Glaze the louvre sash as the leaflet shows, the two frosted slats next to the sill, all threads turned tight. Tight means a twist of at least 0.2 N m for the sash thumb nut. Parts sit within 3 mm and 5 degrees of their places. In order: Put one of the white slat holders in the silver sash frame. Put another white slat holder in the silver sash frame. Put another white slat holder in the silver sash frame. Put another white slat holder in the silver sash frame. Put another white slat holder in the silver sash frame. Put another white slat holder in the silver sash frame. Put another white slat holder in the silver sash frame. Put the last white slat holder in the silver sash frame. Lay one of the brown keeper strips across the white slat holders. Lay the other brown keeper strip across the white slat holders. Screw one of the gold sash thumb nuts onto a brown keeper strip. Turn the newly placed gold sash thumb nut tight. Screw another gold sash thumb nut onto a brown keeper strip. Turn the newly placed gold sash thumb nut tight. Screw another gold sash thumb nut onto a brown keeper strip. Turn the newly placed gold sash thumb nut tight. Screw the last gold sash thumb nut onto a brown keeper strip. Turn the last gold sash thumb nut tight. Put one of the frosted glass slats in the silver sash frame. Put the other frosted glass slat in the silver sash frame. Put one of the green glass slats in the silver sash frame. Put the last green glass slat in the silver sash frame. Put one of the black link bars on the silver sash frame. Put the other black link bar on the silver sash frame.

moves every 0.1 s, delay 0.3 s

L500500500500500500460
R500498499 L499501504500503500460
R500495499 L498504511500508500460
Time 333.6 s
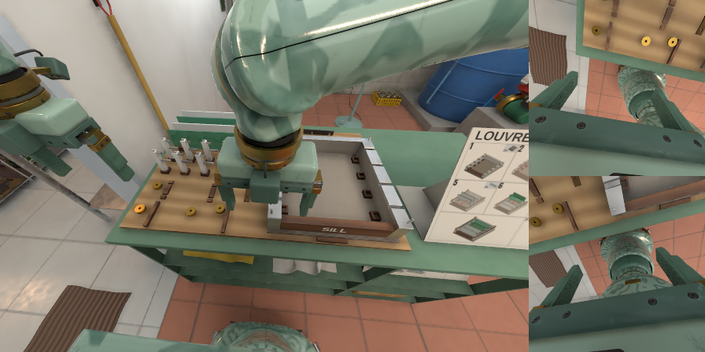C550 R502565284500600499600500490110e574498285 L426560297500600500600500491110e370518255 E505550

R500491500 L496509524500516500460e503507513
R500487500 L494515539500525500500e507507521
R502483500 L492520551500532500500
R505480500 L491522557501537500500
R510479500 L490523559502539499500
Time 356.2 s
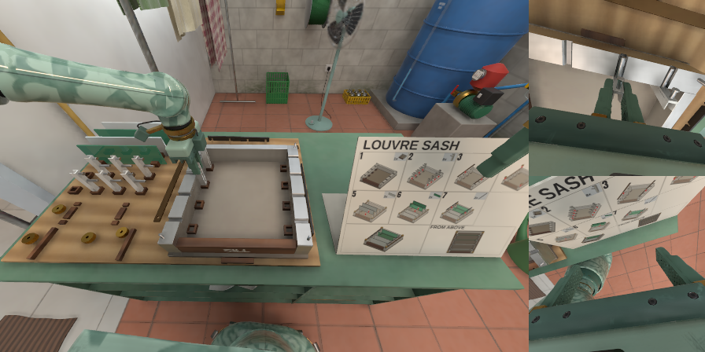C550 R597548288500600499599500490110e635515231 L452597333500600499501501600014e400513292 E505550

hold
L500500500500500500518
hold
hold
hold
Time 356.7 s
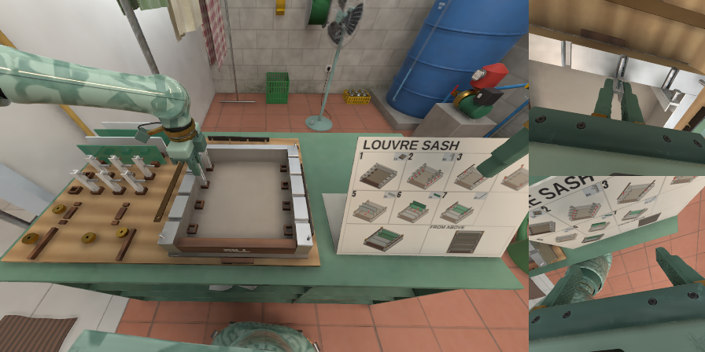C550 R597548288500600499599500490110e635515231 L452597333500600499501501600027e400514292 E505550

L500495499
L499486499
L497478500500502500500
L493475500499507500500
L484480502499517500500
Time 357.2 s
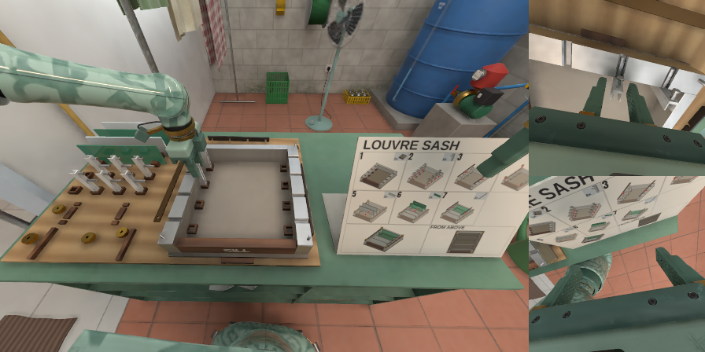C550 R597548288500600499599500490110e635515231 L452596333500600499501501600032e400514292 E505550

L473490503500528500500
L464498504500537500500
L459501505500542500500
L458501506500544501500
L458501505500545501500
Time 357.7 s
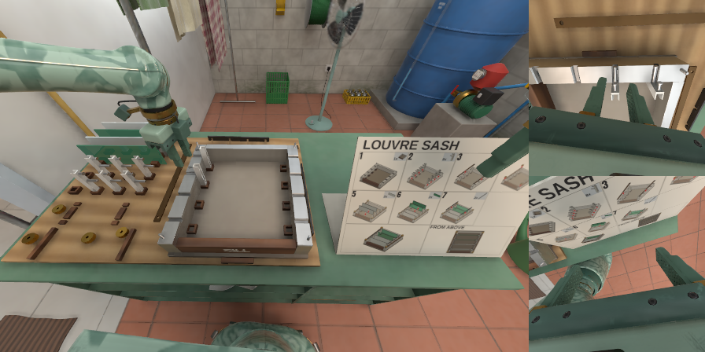C550 R597548288500600499599500490110e635515231 L443587334500600499533501594032e394512287 E505550

L458501505500544501500
L457501505500544500500
L457501506500545500500
L457501506501545501500e489508487
L458501505501544501500
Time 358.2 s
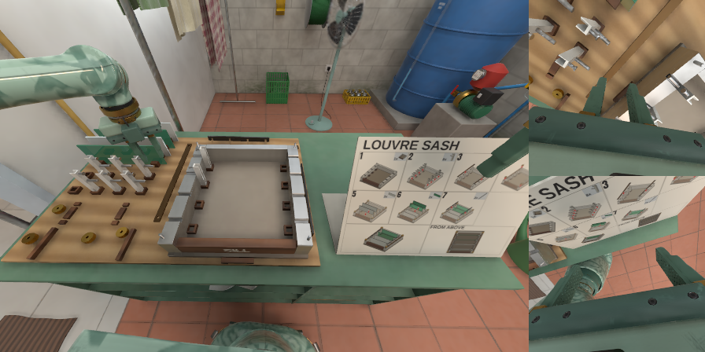C550 R597548288500600499599500490110e635515231 L420587337499600499592501539032e382522278 E505550

L459501505500544501500
L458502506500545501500
L458501506501545500500
L458501505501545500500
L458501505501545501500
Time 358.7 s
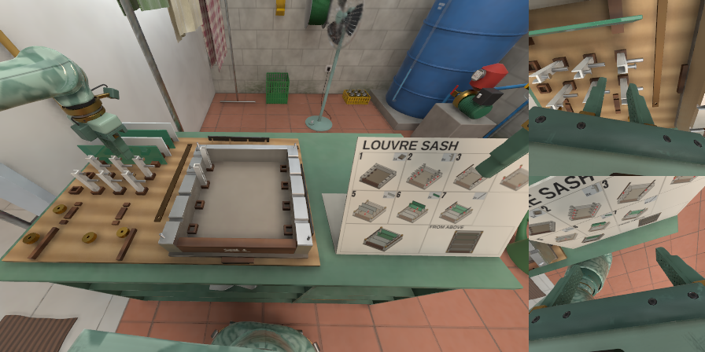C550 R597549289500600499599500490110e635515231 L394589341499600500586501449032e375530271 E505550

L460501506501543501500
L463501505501540501500
L470500504501533501500
L480500503501522501500
L490500502500512501500
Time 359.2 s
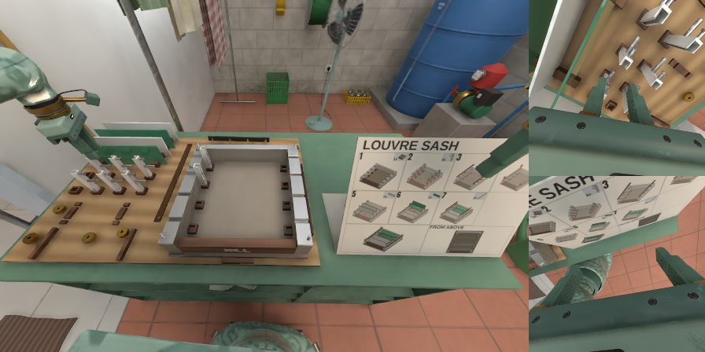C550 R597548289500600499599500490110e635515231 L373589343500600500528500404032e374533270 E505550

hold
hold
L500499500
hold
L500502500
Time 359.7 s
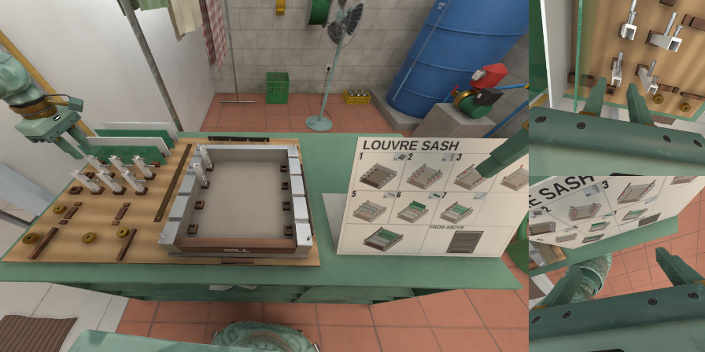C550 R597549289500600499599500490110e635515231 L366590344500600500499500400032e376534272 E505550

L500508500500501501500e500499500
L500514501
L500518501
L500519500
L500516499
L500510499
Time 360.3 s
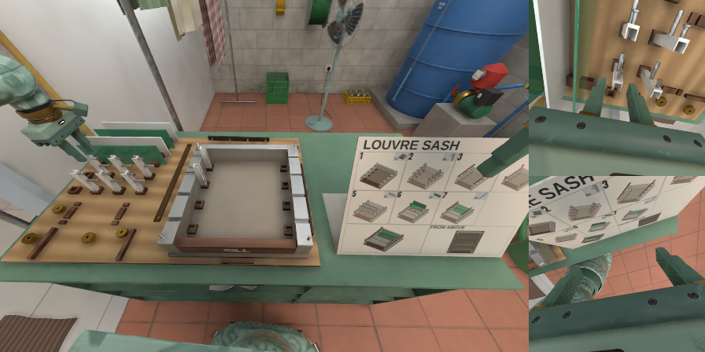C550 R597548288500600499599500490110e635515231 L365595344499600500499500400032e376535273 E505550

hold
hold
hold
L500500499500500500468
hold
hold
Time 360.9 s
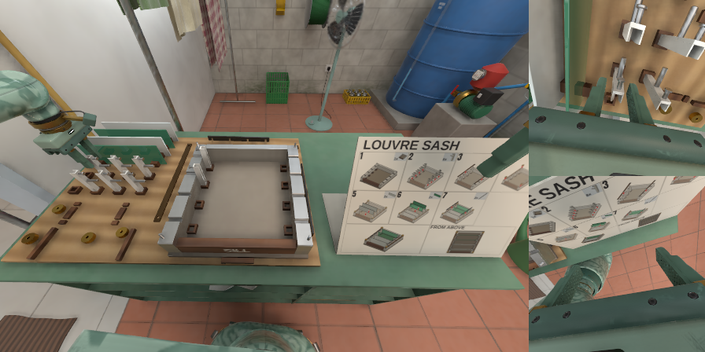C550 R597548288500600499599500490110e635515231 L366600344499600500499500400032e376537273 E505550

L500499500
L500494500
L501484500
L505471498500505500500
L512458495500512500500
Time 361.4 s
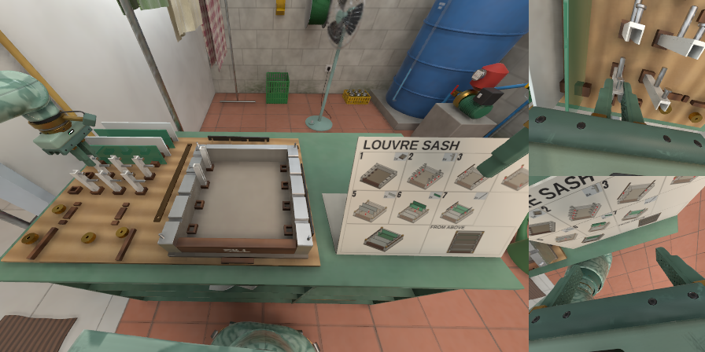C550 R597548288500600499599500490110e635515231 L365600344499600500499500400013e376537273 E505550

L519451492500519500500
L524451490500526500500
L530462489499532500500
L535480487499537500500e497493494
L540493486499541500500
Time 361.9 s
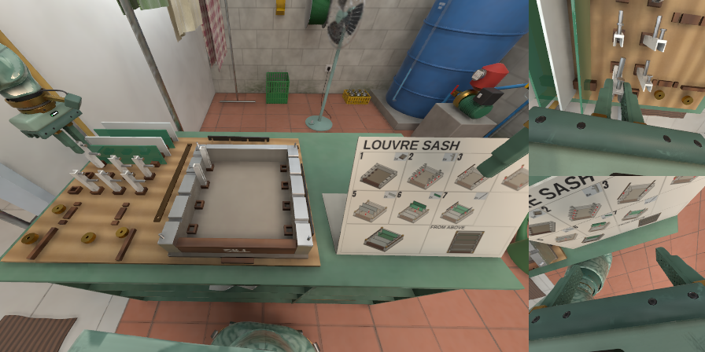C550 R597548288500600499599500490110e635515231 L370583343499600501482501402014e374532270 E505550

L543498484500544499500
L545499483500547499500
L546500483500547500500
L546501484500547500500
L546503483499548499500
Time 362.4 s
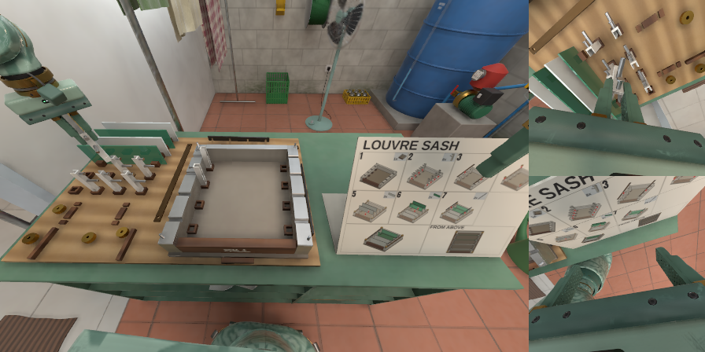C550 R597548288500600499599500490110e635515231 L392572335499600502417500444014e372530266 E505550

L546504483499548499500e505501509
L546505483500547500500e506500510
L546505483500547500500
L546505483500547500500
L546506484500547499500
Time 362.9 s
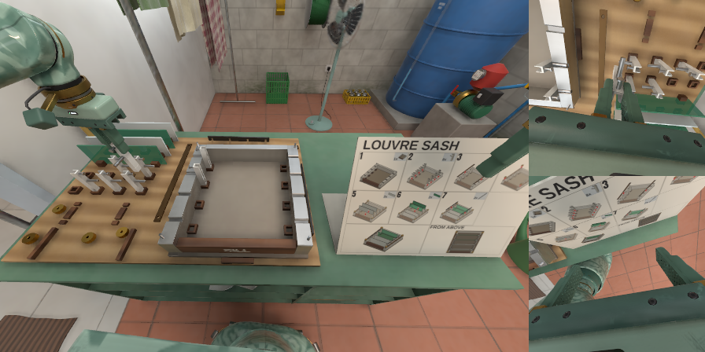C550 R597548288500600499599500490110e635515231 L417574326500600502405500530014e374531270 E505550

L546506484500547499500
L543506484500544500500
L538507485500540500500
L529514489500530499500e514509515
L517526493500517499500
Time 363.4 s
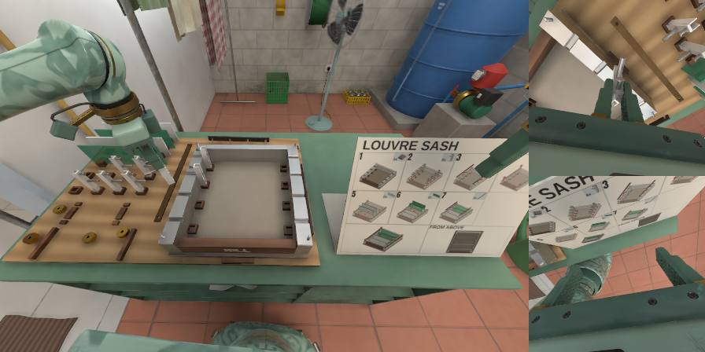C550 R597549289500600499599500490110e635515231 L442577318501600501463499593014e382534281 E505550

L508531497500508500500
L502528499
L500519499
L500508499
hold
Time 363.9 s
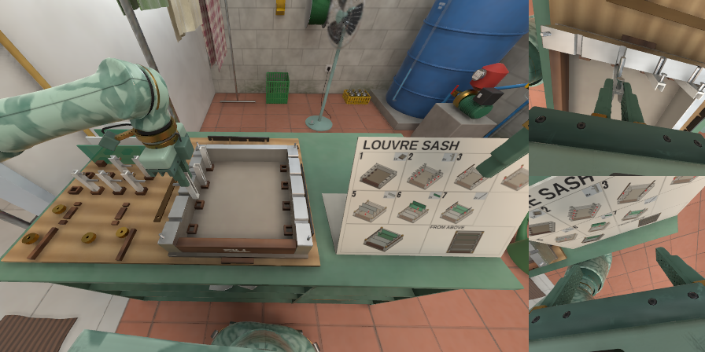C550 R597548288500600499599500490110e635515231 L453588314501600501502499600014e387542285 E505550

hold
hold
L498501500
L497502500499500501500
L497503500
L498504500
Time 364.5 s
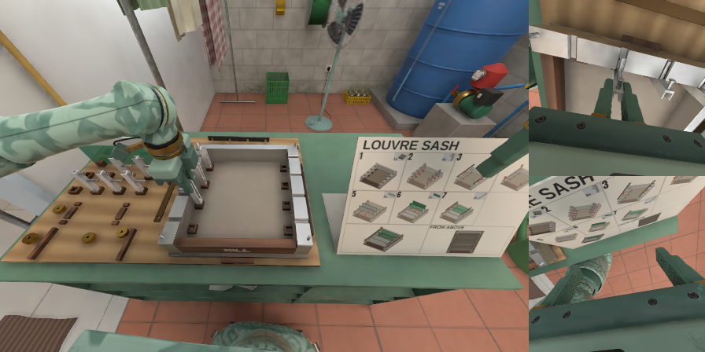C550 R597548288500600499599500490110e635515231 L453592314502600501501499600014e386544285 E505550

L499505500500500501500
L500505500
L500505500
L499505499
L499505499
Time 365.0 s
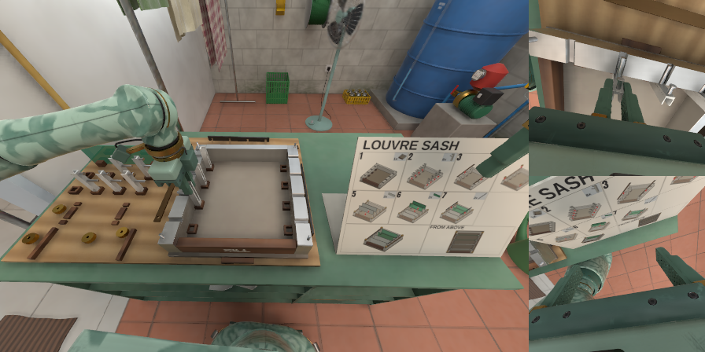C550 R597548288500600499599500490110e635515231 L452594314500600500501500600014e386544285 E505550

L500504499
L500502500
hold
hold
L500500500500500500518
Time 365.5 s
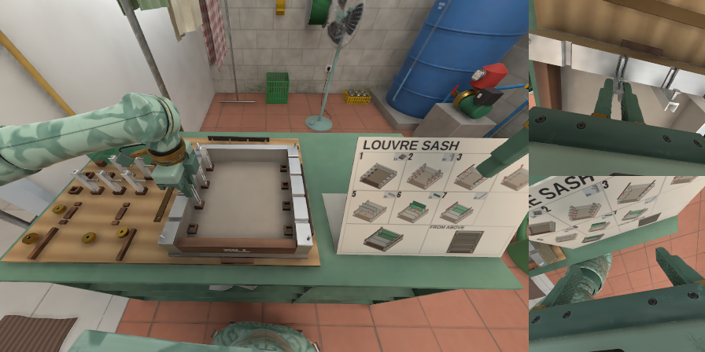C550 R597548289500600499599500490110e635515231 L452597314500600500501500600014e386546285 E505550

hold
hold
hold
L500495499
L500486499
L497478500500497500500
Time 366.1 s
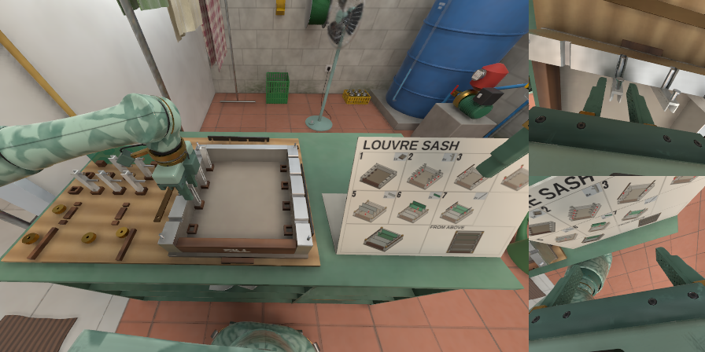C550 R597548288500600499599500490110e635515231 L452597314500600500501500600032e386546285 E505550

L492475501500492500500
L483481502500483500500
L472491504500471500500
L464498506500463500500
L460500507500458500500
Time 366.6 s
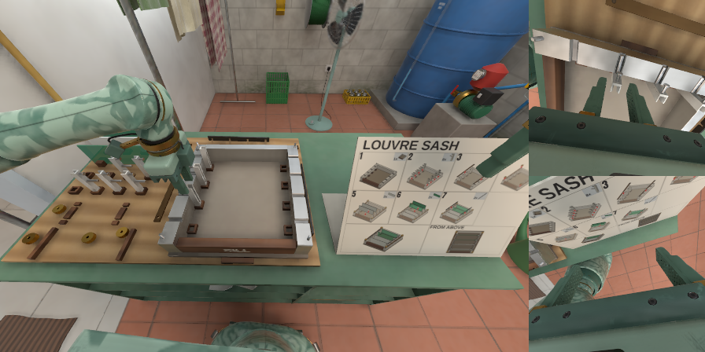C550 R597548289500600499599500490110e635515231 L449588315500600500492500600032e384540283 E505550

L458501507500456500500
L457501507499456500500
L458501507499456500500
L458501507500456501500
L458501507500456501500
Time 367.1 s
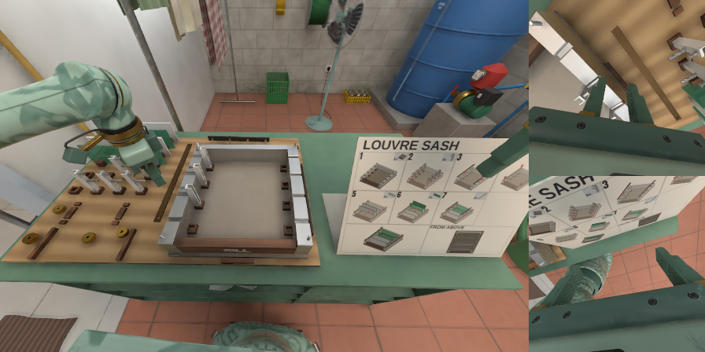C550 R597548288500600499599500490110e635515231 L431587318500600500432500574032e375538272 E505550

L458501507500456501500
L458501507500456501500
L458501507500456501500
L458501507500456501500
L458501507500456501500
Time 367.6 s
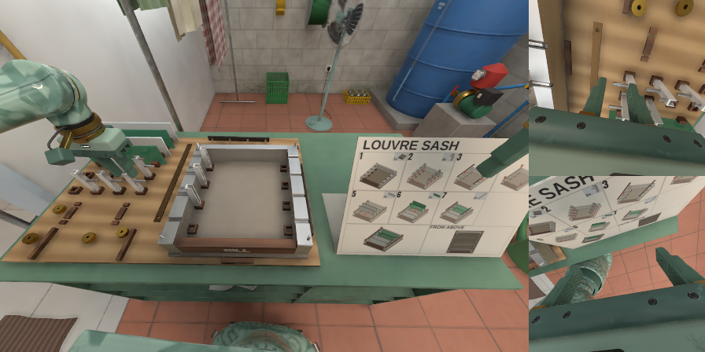C550 R597548288500600499599500490110e635515231 L406588322500600499401500490032e369537260 E505550

L458501507500456501500
L458501507500456501500
L460501506500458501500
L462501506500461501500
L470501505501468501500e500496501
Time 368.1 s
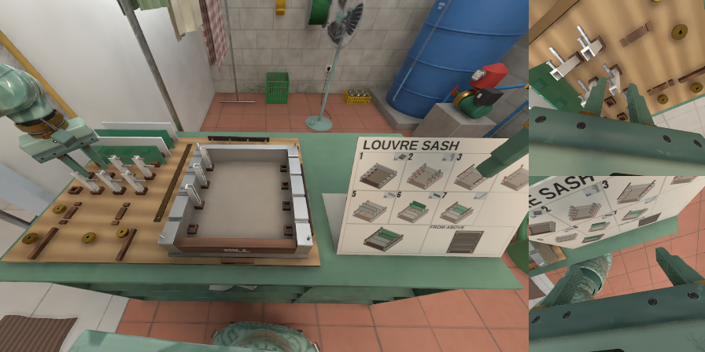C550 R597548288500600499599500490110e635515231 L382589326500600499442499418032e367537256 E505550

L480500504501478501500
L489499502500489501500
L496499500500496500500
hold
hold
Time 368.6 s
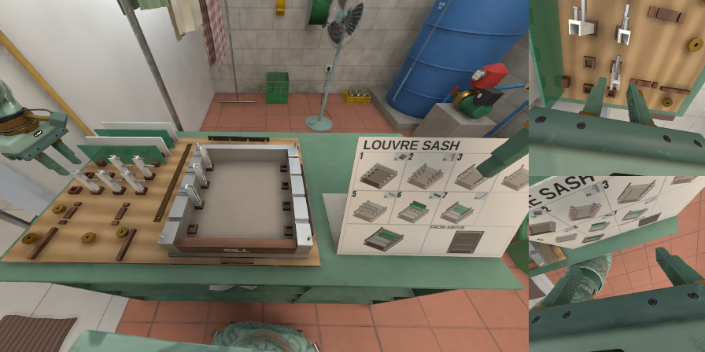C550 R597548288500600499599500490110e635515231 L366589329499600499498499400032e368536257 E505550

hold
L500506500
L500512500501501501500
L500517500
L500519499
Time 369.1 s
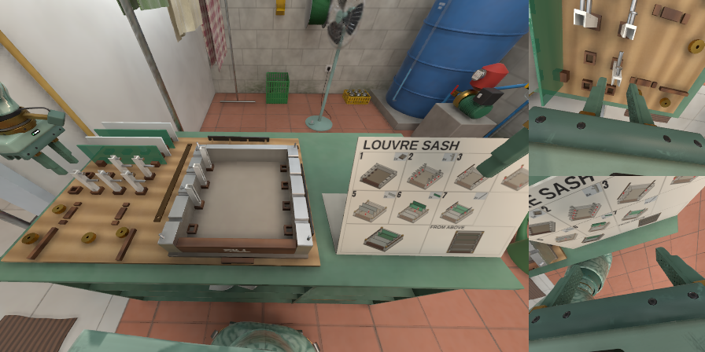C550 R597548288500600499599500490110e635515231 L365590329499600499499499400032e368536257 E505550

L500517500
L500513500
L500507499
L500502499
hold
